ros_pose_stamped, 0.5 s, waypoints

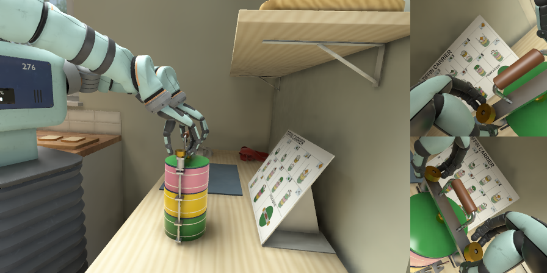R 494 129 1117, 0 0 -100, 81 59 0, 32, tips 12 16 105, 20 61 105, 5 61 105. L 457 270 1117, 0 0 -100, -88 -47 0, 33, tips 13 -17 104, 20 -62 105, 6 -62 105. Base. Camera 768 -348 1259, -39 90 -19, 91 41 4
right_pose: {position: {x: 0.4941, y: 0.1289, z: 1.1172}, orientation: {x: -0.455, y: -0.891, z: 0.002, w: 0.000}}
right_gripper: {position: 0.0324}
right_thumb: {thumb_x: 0.0123, thumb_y: 0.0164, thumb_z: 0.1048}
right_index: {index_x: 0.0201, index_y: 0.0614, index_z: 0.1053}
right_middle: {middle_x: 0.0053, middle_y: 0.0615, middle_z: 0.1051}
left_pose: {position: {x: 0.4572, y: 0.2698, z: 1.1168}, orientation: {x: 0.856, y: -0.516, z: 0.001, w: 0.000}}
left_gripper: {position: 0.0325}
left_thumb: {thumb_x: 0.0134, thumb_y: -0.0170, thumb_z: 0.1040}
left_index: {index_x: 0.0205, index_y: -0.0622, index_z: 0.1055}
left_middle: {middle_x: 0.0057, middle_y: -0.0621, middle_z: 0.1050}
base: {forward: 0.0000, left: 0.0000, turn_left: 0.000}

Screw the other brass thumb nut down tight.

right_pose: {position: {x: 0.4954, y: 0.1273, z: 1.1168}, orientation: {x: -0.455, y: -0.890, z: 0.001, w: 0.002}}
right_gripper: {position: 0.0067}
right_thumb: {thumb_x: 0.0125, thumb_y: 0.0261, thumb_z: 0.1048}
right_index: {index_x: 0.0202, index_y: 0.0542, index_z: 0.1053}
right_middle: {middle_x: 0.0053, middle_y: 0.0569, middle_z: 0.1053}
left_pose: {position: {x: 0.4581, y: 0.2685, z: 1.1166}, orientation: {x: 0.856, y: -0.517, z: 0.001, w: 0.000}}
left_gripper: {position: 0.0071}
left_thumb: {thumb_x: 0.0123, thumb_y: -0.0205, thumb_z: 0.1042}
left_index: {index_x: 0.0195, index_y: -0.0532, index_z: 0.1055}
left_middle: {middle_x: 0.0057, middle_y: -0.0549, middle_z: 0.1051}
base: {forward: 0.0000, left: 0.0002, turn_left: 0.000}
